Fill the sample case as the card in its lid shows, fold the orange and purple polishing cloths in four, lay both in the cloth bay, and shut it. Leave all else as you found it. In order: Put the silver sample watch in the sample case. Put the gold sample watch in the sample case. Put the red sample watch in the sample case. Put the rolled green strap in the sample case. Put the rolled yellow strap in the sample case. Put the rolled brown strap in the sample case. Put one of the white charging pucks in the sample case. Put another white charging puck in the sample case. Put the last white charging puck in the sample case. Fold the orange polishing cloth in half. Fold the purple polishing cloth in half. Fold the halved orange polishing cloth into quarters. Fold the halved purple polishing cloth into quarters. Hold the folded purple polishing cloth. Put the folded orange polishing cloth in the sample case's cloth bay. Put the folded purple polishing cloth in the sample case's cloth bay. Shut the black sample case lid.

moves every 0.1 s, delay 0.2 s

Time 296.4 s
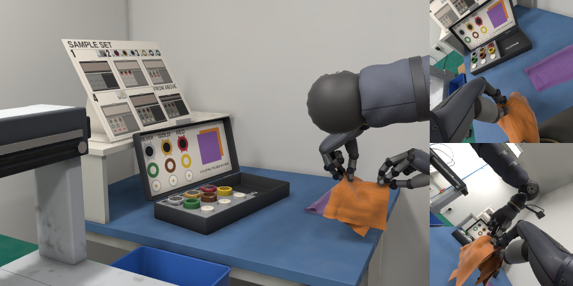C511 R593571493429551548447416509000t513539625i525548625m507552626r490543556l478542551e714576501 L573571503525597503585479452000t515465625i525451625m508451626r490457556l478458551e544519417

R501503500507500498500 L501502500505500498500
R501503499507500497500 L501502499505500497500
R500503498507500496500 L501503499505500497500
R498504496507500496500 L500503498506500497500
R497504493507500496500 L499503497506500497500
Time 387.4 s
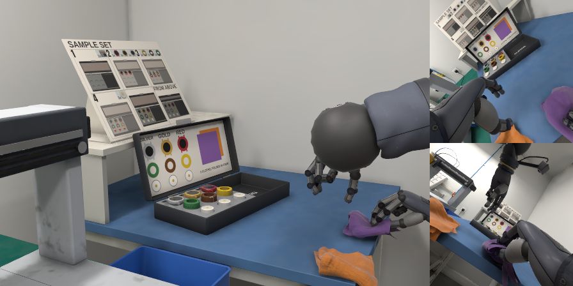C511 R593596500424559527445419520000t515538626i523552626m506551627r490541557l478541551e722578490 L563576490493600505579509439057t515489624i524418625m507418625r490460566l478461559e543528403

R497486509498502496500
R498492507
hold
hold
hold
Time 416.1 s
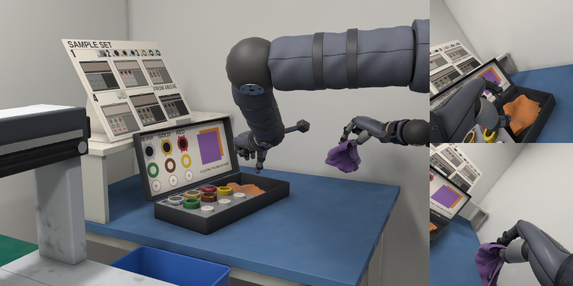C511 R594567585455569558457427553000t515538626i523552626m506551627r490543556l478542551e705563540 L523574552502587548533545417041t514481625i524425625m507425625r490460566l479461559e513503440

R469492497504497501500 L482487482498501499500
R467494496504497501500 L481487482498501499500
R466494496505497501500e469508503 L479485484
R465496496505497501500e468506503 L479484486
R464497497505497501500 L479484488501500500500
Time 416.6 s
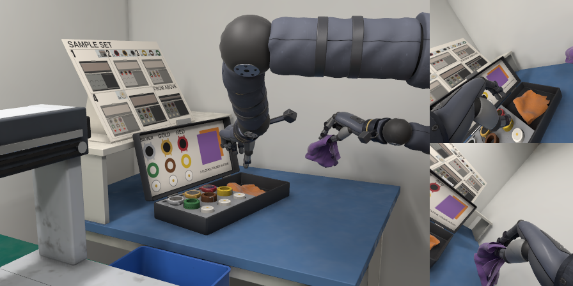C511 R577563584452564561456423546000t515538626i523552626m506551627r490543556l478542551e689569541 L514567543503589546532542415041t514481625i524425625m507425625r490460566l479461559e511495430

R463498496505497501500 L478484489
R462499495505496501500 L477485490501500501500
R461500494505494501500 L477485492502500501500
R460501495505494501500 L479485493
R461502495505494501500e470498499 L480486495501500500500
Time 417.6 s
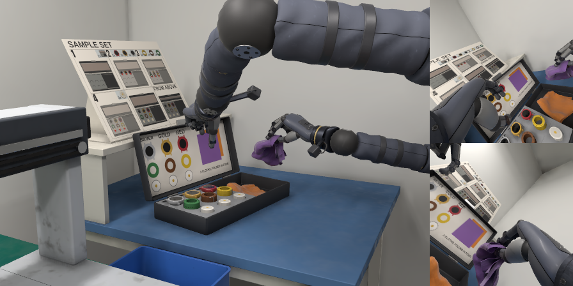C511 R537563580439550562453415523000t515538626i523553626m506551627r490543556l478542551e657570539 L492552535502587549532546417041t514481625i524425625m507425625r490460566l479461559e511490419

R487518503503497501500
R490522502502497500500
R492521502502498500500
R496514501502499500500
R499505500
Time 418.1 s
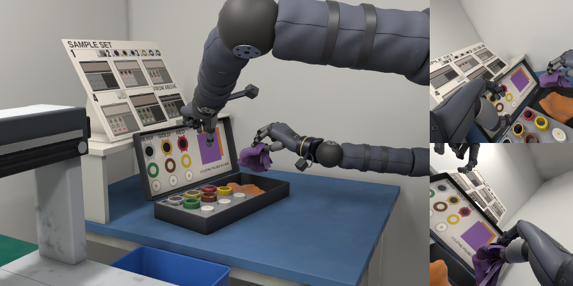C511 R529571581435545561452413514000t515538626i523553626m506551627r490543556l478542551e651570537 L492552535502587549532546417041t514481625i524425625m507425625r490460566l479461559e511490419

hold
hold
hold
hold
R500498501496501501500
R500497501492502503500
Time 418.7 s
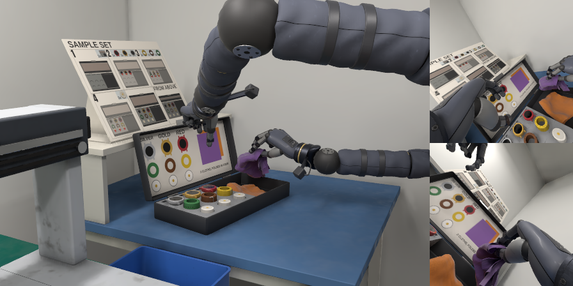C511 R528573581435545561452413513000t515538626i523553626m506551627r490543556l478542551e651570538 L492552535502587549532546417041t514481625i524425625m507425625r490460566l479461559e511490419

R499496501489503504500
R499495502488503504500
R499495502487503505500
R499495502486504505500
R499495502485504505500
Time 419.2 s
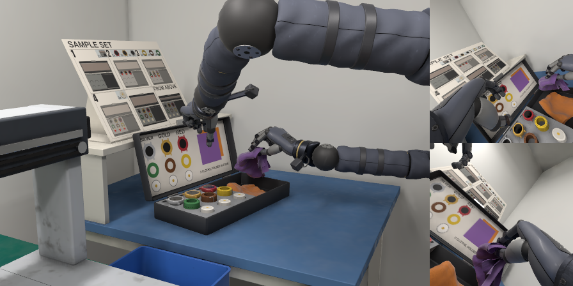C511 R528572582434551556458414529000t515538626i523553626m506551627r490543556l478542551e649571534 L492552535502587549532546417041t514481625i524425625m507425625r490460566l479461559e511490419

R499495502484504505500e493499497
R499496503484505506500e493498498
R498496503484505506500e492499496
R498498504483505506500e492498498
R498498504483505506500e494495505
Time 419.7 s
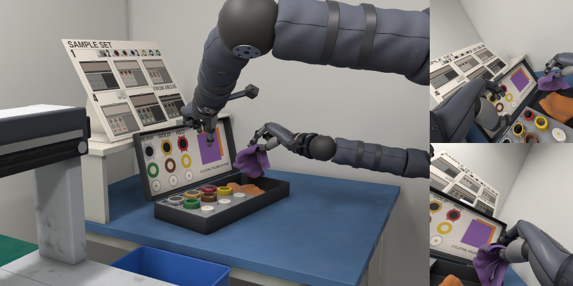C511 R527570583433558546471422556000t515538626i523553626m506551627r490543556l478542551e645571532 L492552535502587549532546417041t514481625i524425625m507425625r490460566l479461559e511490419

R499499503483504506500e495495505
R499500504483504505500
R499500504483504505500e494496502
R498499503484504505500e495494507
R498499504485504505500
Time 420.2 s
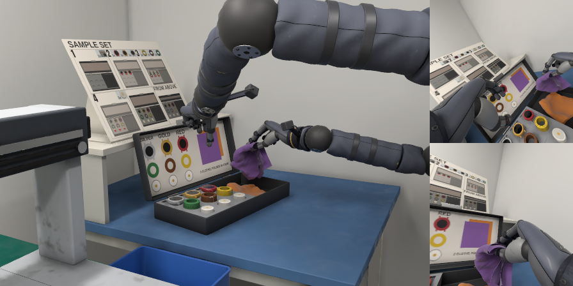C511 R526570584429563532484441579000t515538626i523553626m506551627r490543556l478542551e642568533 L492552535502587549532546417041t514481625i524425625m507425625r490460566l479461559e511490419

R498500504485504505500e496494506
R499500503486504505500e497493509
R500500503488504504500
R499500502489503504500
R498499502491502503500e497496505
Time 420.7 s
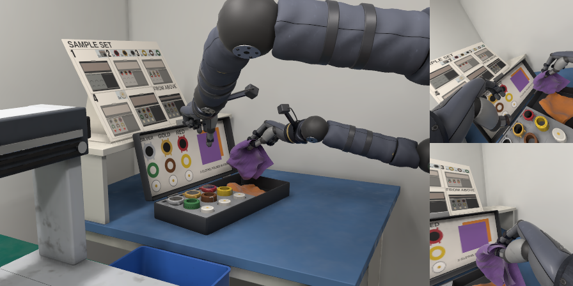C511 R525570586425563520495464593000t515538626i523553626m506551627r490543556l478542551e640566536 L492552535502587549532546417041t514481625i524425625m507425625r490460566l479461559e511490419

R499499502495501502500
hold
R501500500499500500500
hold
hold
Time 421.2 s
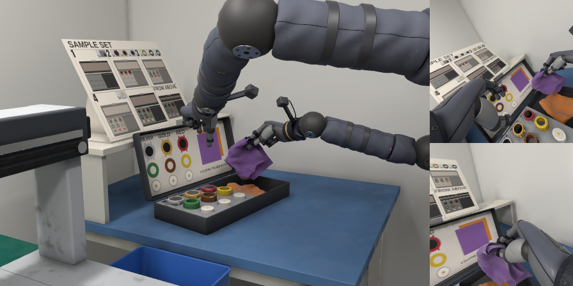C511 R524570587423562515498474597000t515538626i523553626m506551627r490543556l478542551e639565538 L492552535502587549532546417041t514481625i524425625m507425625r490460566l479461559e511490419

hold
hold
hold
hold
hold
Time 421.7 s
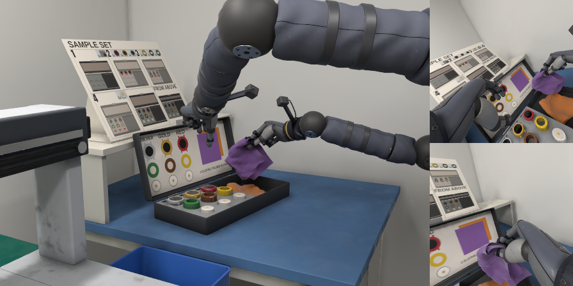C511 R525570586423562515498474597000t515538626i523553626m506551627r490543556l478542551e639565538 L492552535502587549532546417041t514481625i524425625m507425625r490460566l479461559e511490419

hold
hold
hold
hold
hold
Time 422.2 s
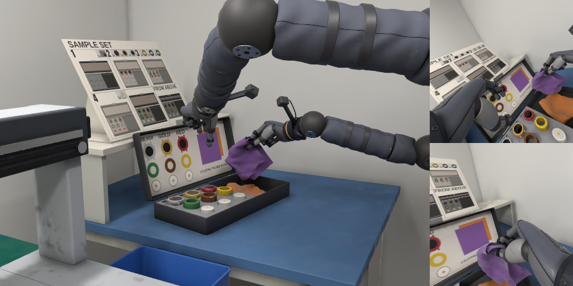C511 R525570586423562515498474597000t515538626i523553626m506551627r490543556l478542551e639565538 L492552535502587549532546417041t514481625i524425625m507425625r490460566l479461559e511490419

R500500506
R500501513
R500502516
R500504515
R500505513
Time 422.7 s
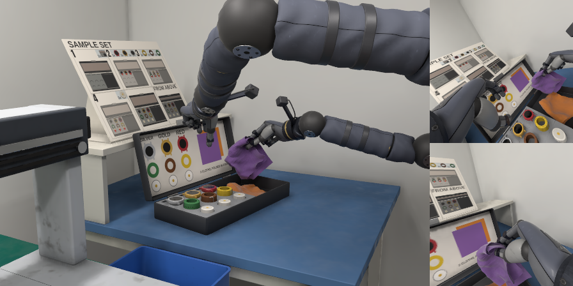C511 R524570591423562515498474597000t515538626i523553626m506551627r490543556l478542551e638563539 L492552535502587549532546417041t514481625i524425625m507425625r490460566l479461559e511490419

R500506510
R500509505501501500500
R500512500503500500500e501502498
R500515495504500500500e502503496
R500515493504499499500e502504494
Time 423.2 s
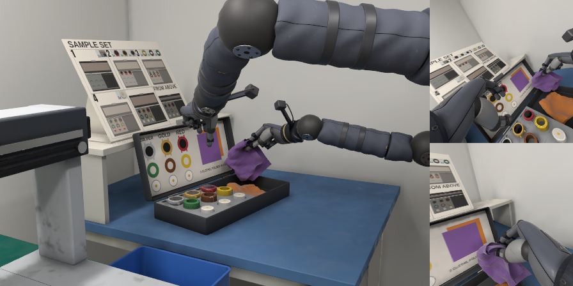C511 R524574595423562516498473596000t515538626i523553626m506551627r490543556l478542551e638563540 L492552535502587549532546417041t514481625i524425625m507425625r490460566l479461559e511490419

R499512488505498498500e501506493
R498508484507498497500
R498506481507498497500
R499507479507497497500
R499507480508497496500
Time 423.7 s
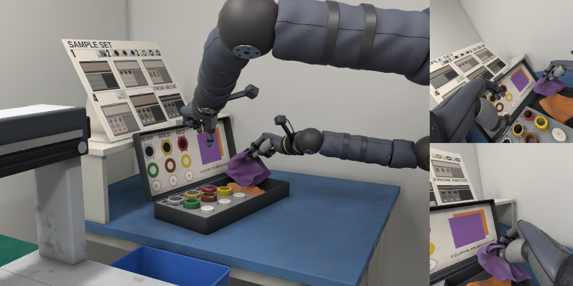C511 R524580588425563521494463593000t515538626i523553626m506551627r490543556l478542551e639566536 L492552535502587549532546417041t514481625i524425625m507425625r490460566l479461559e511490419

R500507482508497495500
R500507483508496495500
R500508484507496495500
R499508484507496495500
R499508485507497496500
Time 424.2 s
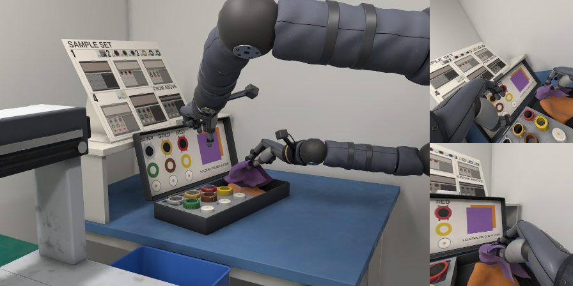C511 R523584579429566525485451586000t515538626i523553626m506551627r490543556l478542551e641568533 L492552535502587549532546417041t514481625i524425625m507425625r490460566l479461559e511490419

R499507486507496496500
R500507486507496495500
R500507487507497495500e502500501
R500507489506497496500
R499506491505497496500
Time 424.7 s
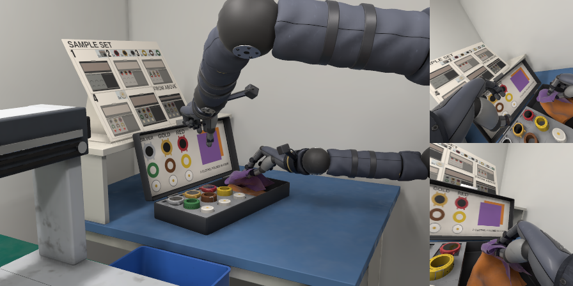C511 R523589571433568530475442578000t515538626i523553626m506551627r490543556l478542551e642570531 L492552535502587549532546417041t514481625i524425625m507425625r490460566l479461559e511490419

R499506492504497496500
R500503494503498498500
hold
hold
R500500500
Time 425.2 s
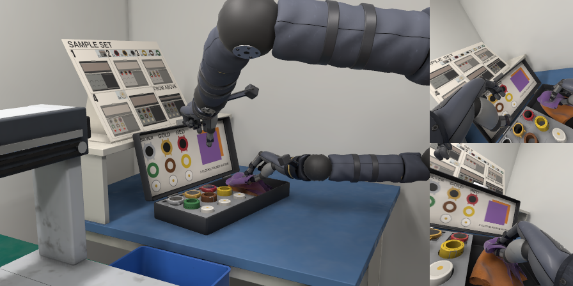C511 R523591568436570532469438572000t515539626i523553626m506551627r490543556l478542551e642570531 L492552535502587549532546417041t514481625i524425625m507425625r490460566l479461559e511490419

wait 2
R499501498502499497500
R498502497504497493500
R498502495505495491500
R498502495506494491500
R497502495506495491500
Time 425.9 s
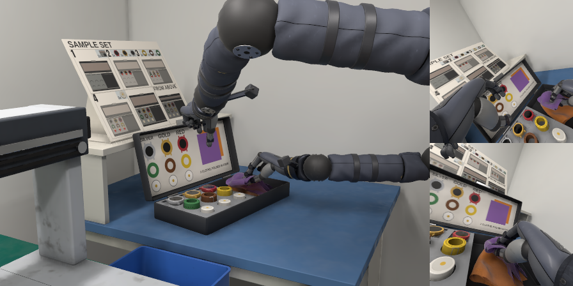C511 R522592567439572532463438569000t515539626i523553626m506551627r490543556l478542551e642569532 L492552535502587549532546417041t514481625i524425625m507425625r490460566l479461559e511490419

R497502495504496492500
R499501497502497495500
hold
hold
hold
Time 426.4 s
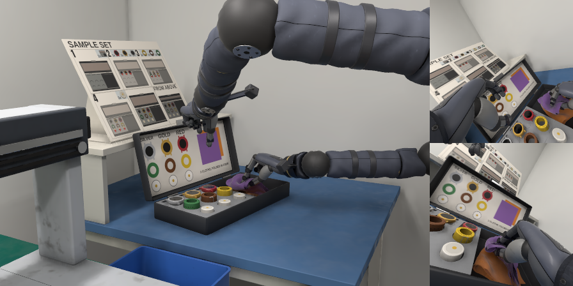C511 R522593565446577534450439561000t515539626i523553626m506551627r490543556l478542551e641567534 L492552535502587549532546417041t514481625i524425625m507425625r490460566l479461559e511490419

R500500500
Rt502520492i498490496m499490494r500500501
Rt501511496i499496498m500497497r500499502l500500502
R500499500t500501498i500502499m501504498r500499505l501498503
Rt500498499i500504499m501506499r500498505l501497507
Rt500497499i500504499m500505499
Rt500497500r500500502
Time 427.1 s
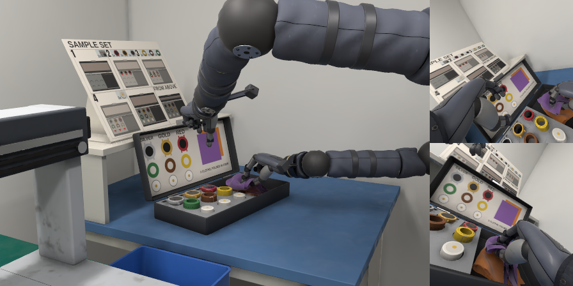C511 R522593565446577533450439561002t515538624i524555625m507555625r490541561l479540555e641567534 L492552535502587549532546417041t514481625i524425625m507425625r490460566l479461559e511490419

Rt500499500m500501500r500500502l500500502
Rr500500502
R500500501t500497500i500503500m500503500r500500502
Rr500500502
hold
R500499500r500499501
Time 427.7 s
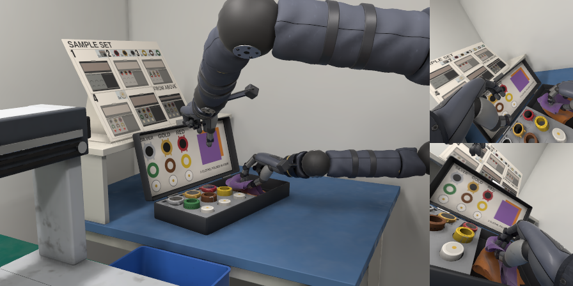C511 R522593565446577533450439561010t515534624i524559625m506560625r490541564l478539559e641567534 L492552535502587549532546417041t514481625i524425625m507425625r490460566l479461559e511490419

Rt500497500i500503500m500503500
R499499500
hold
hold
R500500501t500496500i500504500m500503500
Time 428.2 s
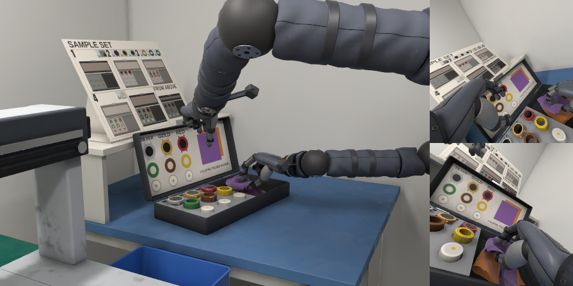C511 R521592565446577533450439561018t515530624i524563625m506564625r490540566l478539559e641567534 L492552535502587549532546417041t514481625i524425625m507425625r490460566l479461559e511490419

hold
R500499501
hold
R503498498t500496500i500504500m500504500
R508496494
R512493490t500494500i500506500m500506500
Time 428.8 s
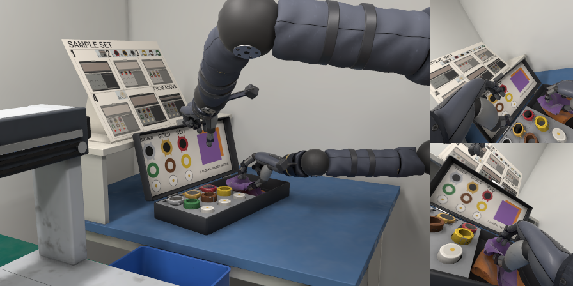C511 R521592565446577533450439561025t515526624i524567625m506567625r490540566l478539559e641567535 L492552535502587549532546417041t514481625i524425625m507425625r490460566l479461559e511490419

R514490489
R514487489t501496500i500504500m500504500e513503505
R513483490500499498500
R510480492499497496500
R507478495498495494500t500499500
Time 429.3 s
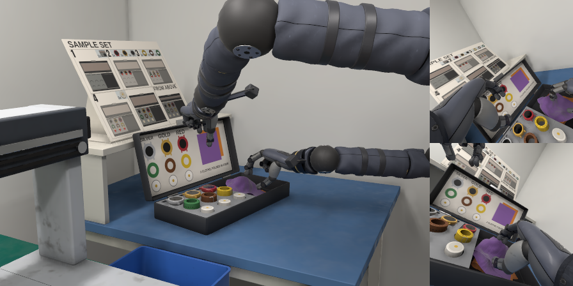C511 R528587560446577533450439561040t515520624i524575625m506574625r490540566l478539559e647569536 L492552535502587549532546417041t514481625i524425625m507425625r490460566l479461559e511490419

R504479497498495493500
R503481498499495493500
R501486498499496495500
R500493499
R500498500
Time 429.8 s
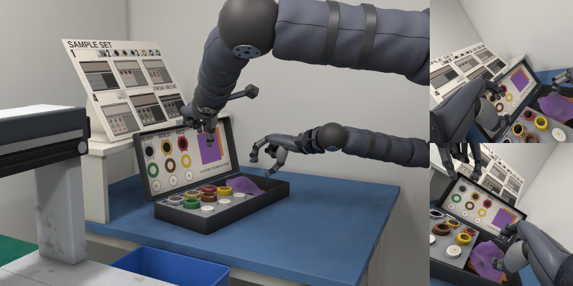C511 R531577558453584527439446558041t515519624i524575625m506575625r490540566l478539559e648565543 L492552535502587549532546417041t514481625i524425625m507425625r490460566l479461559e511490419

hold
hold
R493500508499501496500t500503500m500499500
R485500515497502492500t500507499i500497500m500497499r500501499l501501499
R480499520495503489500t500502500i500499500m500499500r500501500l501500500e470478508
R479501520494503487500t500506499i500497500m500497500r500500499l500500499
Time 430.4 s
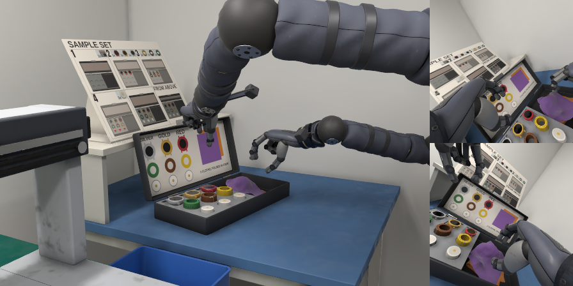C511 R529576560457586526436450559040t515520624i524575625m506574625r490540566l478539559e643562544 L492552535502587549532546417041t514481625i524425625m507425625r490460566l479461559e511490419

R480501519494503486500t500499500i500500501m500501500r500500501l500500501
R482503516494503486500t500505500i500497500m500498500r500500499l500500499
R486509513496502490500t500499501r500500501l500500501
R490518511498501495500t500502500r500499500l501500500
R494527508t500498500i500499500r500500501
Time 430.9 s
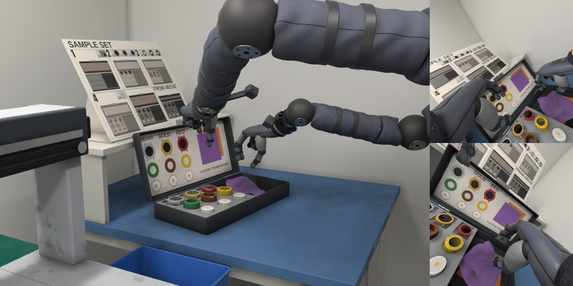C511 R520578569480596518431473567031t515525624i524572625m506572625r490541565l478539559e626550545 L492552535502587549532546417041t514481625i524425625m507425625r490460566l479461559e511490419

R496531505
R498528503500500500500
R498521501
R499516500
R500513500
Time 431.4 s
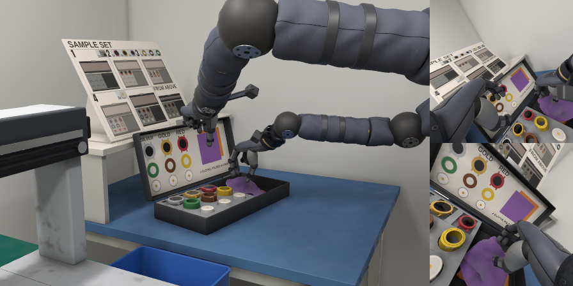C511 R517591572483597516430476568032t515524624i524570625m506571625r490540566l479539559e623551541 L492552535502587549532546417041t514481625i524425625m507425625r490460566l479461559e511490419

R501510500
R501509500
hold
hold
Rt500506499i500497500m500497500r500500499l500500499
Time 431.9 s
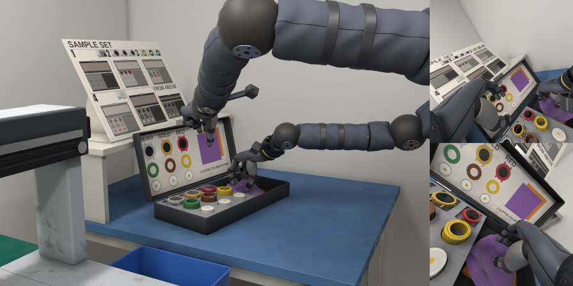C511 R517598572483597516430476568032t515524624i524570625m506571625r490540566l479539559e623552540 L492552535502587549532546417041t514481625i524425625m507425625r490460566l479461559e511490419

R500500500t501512498i499494499m500495499r500500497l500500497
Rt501514497i499493498m500494498
Rt500507499i500496499m500496499r500500497l501500497
Rt500500501r500500497
Rt499496501i500501501m500500501l500501498
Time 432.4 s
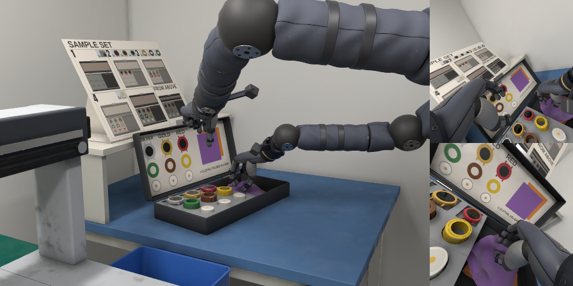C511 R517598572483597516430476568013t516536622i523564624m506565623r490540563l479539557e623552539 L492552535502587549532546417041t514481625i524425625m507425625r490460566l479461559e511490419

Rt500496501r500500497l500501498
Ri500500501r500501498
Rt500491502i501506501m500505501r500500503l500499503
Rl500499503
hold
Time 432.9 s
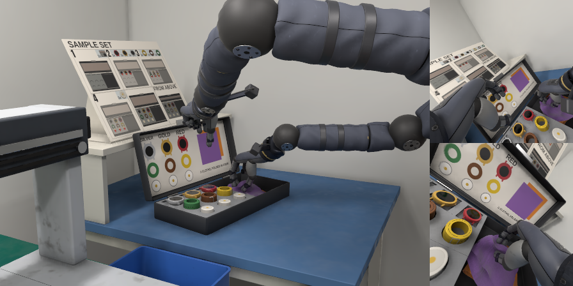C511 R517598572483597516430476568020t516530624i523565625m506566624r490540560l479540554e623552539 L492552535502587549532546417041t514481625i524425625m507425625r490460566l479461559e511490419

Rr500500502l500500502
Rr500500502
Rr500500502l500500502
R500493500r500500502 L499497504500499501500t501502500i500498500m500499500
R501483500l501500501e502496507 L497492511500497502500t501500500i500500501m500501500
R502474500e503494510 L495488518500494503500t500503500i500497500m500497500
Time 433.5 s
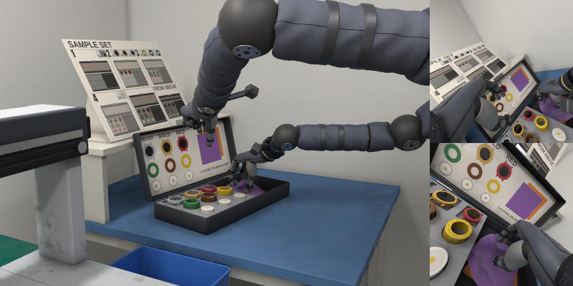C511 R517597572483597517430476568031t515524625i524570626m506569625r490540565l478539559e623552540 L492552535501587549533546418042t515481625i524425625m507424625r490460566l479461559e511490420

R503472500i500499500e503494509 L494486523499492503500t500501500i500500499m499500500
R506472501501500501500t500499499i500501500m500501500e507498510 L493486525499492503500t500505500i500496500m500496500
R510474500504498504500t500500499i500499500m500500501 L491486527500491504500t500501500i500499500m500500499
R520477502506497506500t500498500i500502500m500502500 L490489529500490505500t500505500i500495500m500495500
R531479503507496508500t500499500i500501500m500501500 L491491531500490505500t500500499i500499500m500499500
